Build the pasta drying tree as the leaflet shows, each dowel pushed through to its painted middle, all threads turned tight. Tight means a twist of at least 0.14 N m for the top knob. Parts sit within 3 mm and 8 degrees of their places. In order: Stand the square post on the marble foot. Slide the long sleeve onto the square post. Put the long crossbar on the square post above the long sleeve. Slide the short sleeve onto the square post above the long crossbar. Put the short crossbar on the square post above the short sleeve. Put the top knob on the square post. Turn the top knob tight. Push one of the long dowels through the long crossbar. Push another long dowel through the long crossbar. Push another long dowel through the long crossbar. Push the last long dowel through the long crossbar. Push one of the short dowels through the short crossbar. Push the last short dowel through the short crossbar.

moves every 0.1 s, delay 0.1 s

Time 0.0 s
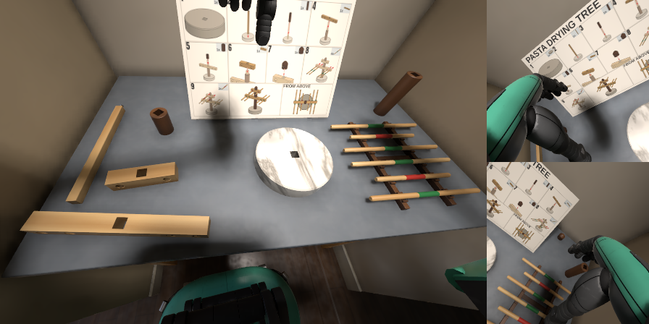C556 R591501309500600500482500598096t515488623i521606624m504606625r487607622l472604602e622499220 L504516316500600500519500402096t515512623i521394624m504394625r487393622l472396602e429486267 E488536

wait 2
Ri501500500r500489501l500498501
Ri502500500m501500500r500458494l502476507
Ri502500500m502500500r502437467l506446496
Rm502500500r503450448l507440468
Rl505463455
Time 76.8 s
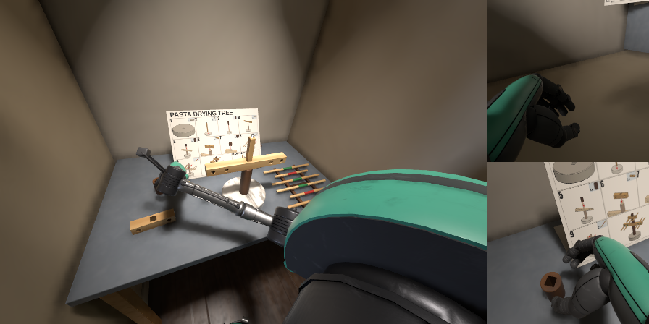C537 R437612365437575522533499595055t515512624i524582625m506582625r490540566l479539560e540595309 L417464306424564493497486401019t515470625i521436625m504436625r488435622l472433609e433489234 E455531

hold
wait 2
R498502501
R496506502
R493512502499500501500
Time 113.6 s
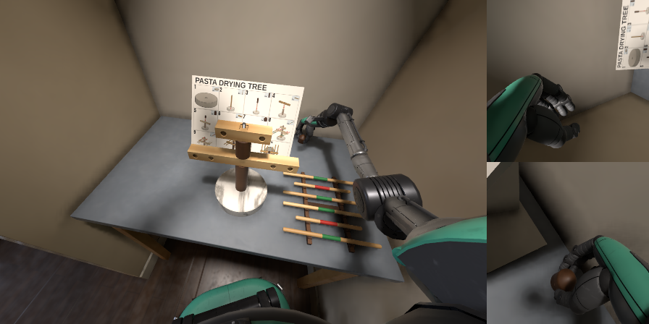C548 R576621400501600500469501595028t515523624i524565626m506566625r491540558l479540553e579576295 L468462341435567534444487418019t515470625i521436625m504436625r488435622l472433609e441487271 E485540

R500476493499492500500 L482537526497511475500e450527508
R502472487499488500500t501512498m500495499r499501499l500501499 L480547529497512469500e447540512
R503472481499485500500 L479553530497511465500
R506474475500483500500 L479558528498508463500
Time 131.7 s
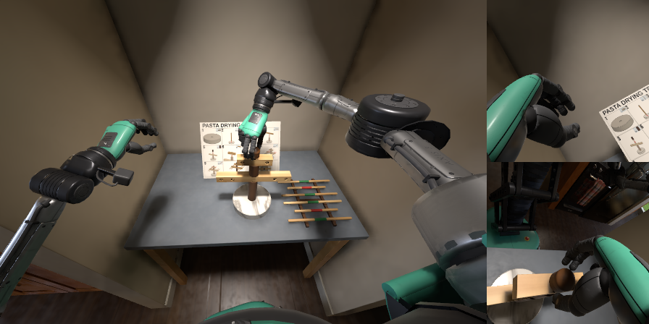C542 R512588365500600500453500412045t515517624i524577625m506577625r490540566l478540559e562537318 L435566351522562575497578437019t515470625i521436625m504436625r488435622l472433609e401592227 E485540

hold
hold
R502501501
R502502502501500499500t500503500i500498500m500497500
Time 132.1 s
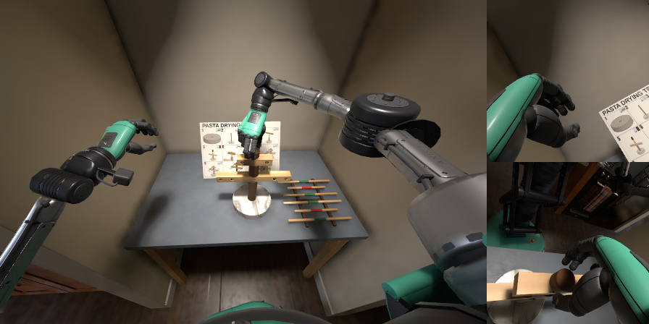C542 R512588365501600500454501411045t515517624i524577625m506577625r490540566l478540559e561537318 L435566351522562575497578437019t515470625i521436625m504436625r488435622l472433609e400592227 E485540

Rt500505500i500496500m500495500
R501500500t500505500m500495500
Rt500505500i500496500m500495500
Rt500504500i500496500m500495500
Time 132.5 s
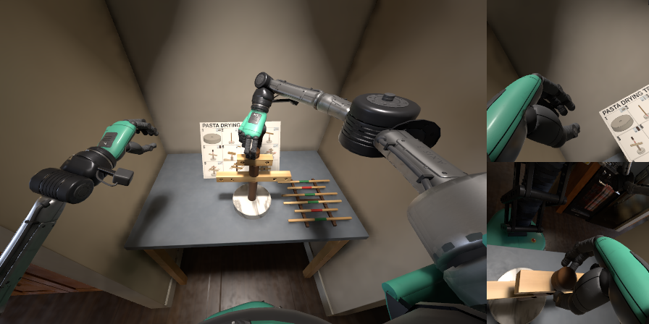C542 R513589365502600501454502411036t515521624i524573625m506572625r490540566l478540559e561537318 L435566351522562575497578437019t515470625i521436625m504436625r488435622l472433609e400592227 E485540

Rt500504500m500495500
Rt500504500i500496500m500498500
Rt500499500m500501500
Ri500496501
Rt500507499i499499500m500496499
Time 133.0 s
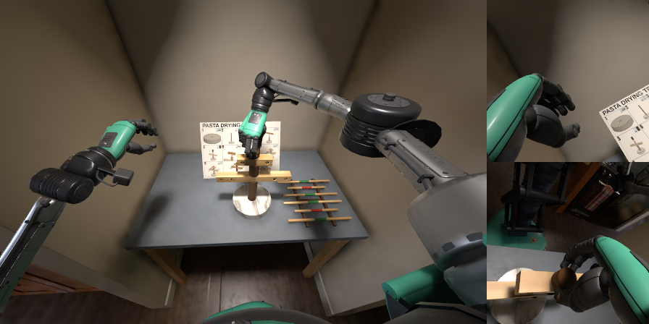C542 R513589365502600501454502411031t515523625i524569625m507570626r490540566l478540559e561537318 L435566351522562575497578437019t515470625i521436625m504436625r488435622l472433609e400592227 E485540

Rt501517496i499495498m499492497r500501498l501500498
Rt502521495i499493498m499490497r500500497
R500500500500503500500i499492498l501500497
R500500500501521500500t501518495i499491498m500490497r500500497e525497496
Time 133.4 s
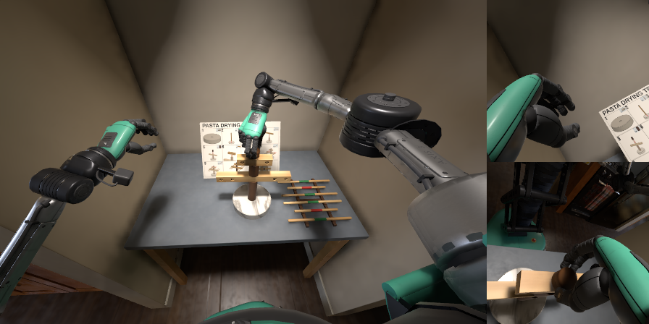C542 R513589365502600501454502411027t515526624i524568625m506568625r490540564l479540558e561537318 L435566351522562575497578437019t515470625i521436625m504436625r488435622l472433609e400592227 E485540

R500500500501540501500t501518495r500500497l500500498
R502499500501552501500t501520494i498490497m500489496r500500497l500500498
R502499499501555501500t502523493i498489497m500488496r500500497l500500498e559497480
R501499499501556501500t503525492i498488497m500486495r500501497l500501498
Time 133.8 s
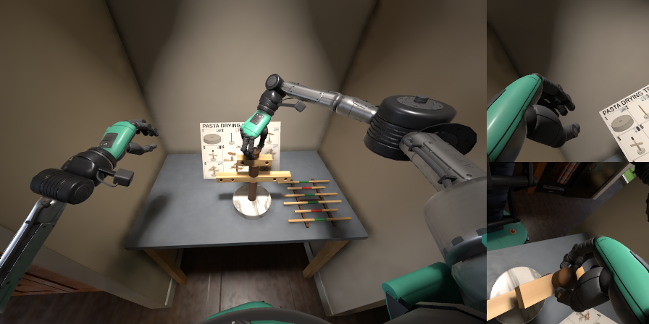C541 R513589365503600501415503448027t515526624i524567625m506568625r490540561l479540555e581536313 L435566352522562575497578437019t515470625i521436625m504436625r488435622l472433609e400592227 E485540

R499499500501555502500r500501497l500501498e547491476
R499499500501553502500l500501498
R500499499501551501500r500501498l500501498
R500499499501548501500
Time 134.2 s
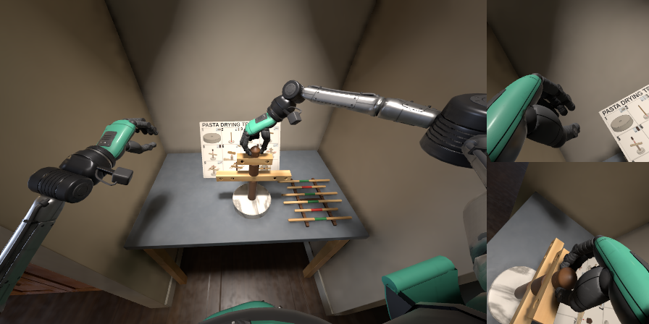C542 R513588365503600501402502519026t515526624i524567625m506568625r490541557l478541552e596531304 L435565351522562575497578437019t515470625i521436625m504436625r488435622l472433609e400592227 E485540

R500499499501546501500e511484490
R499499499501544501500r500502499
R499499500501544501500e498496502
R499500500501546501500
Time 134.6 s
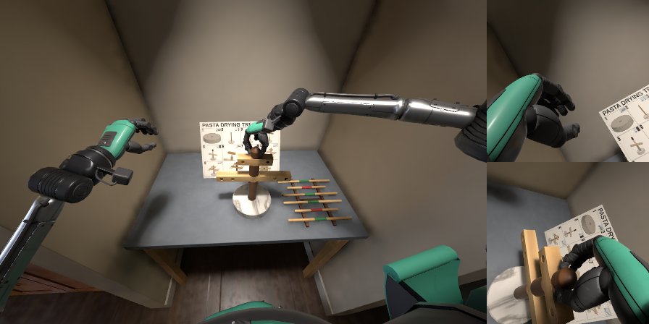C542 R512589365502600501432501573026t515526624i524567625m506568625r490543556l478542551e599528302 L435566351522562575497578437019t515470625i521436625m504436625r488435622l472433609e400592227 E485540

R500500500500550500500
R500500501501553500500
R500500501501554500500e465496521
R500500501501555500500
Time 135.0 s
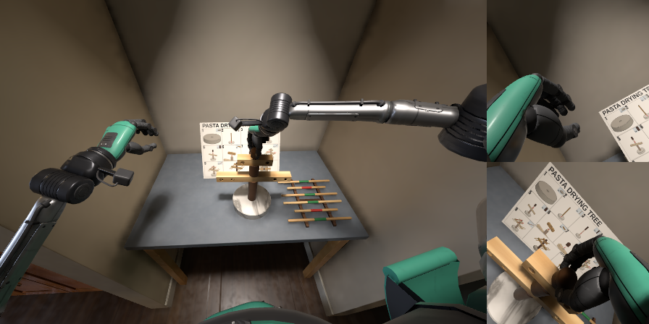C541 R512589365501600501494499600026t515526624i524567625m506568625r490543556l478542551e590528308 L435566351522562575497578437019t515470625i521436625m504436625r488435622l472433609e400592227 E485540

R500500501500555499500e453494521 Le500500501
R500500500500556499500
R500500500501556499500e450500516
R500500500501553499500t502520494i498491497m499489496e453502512
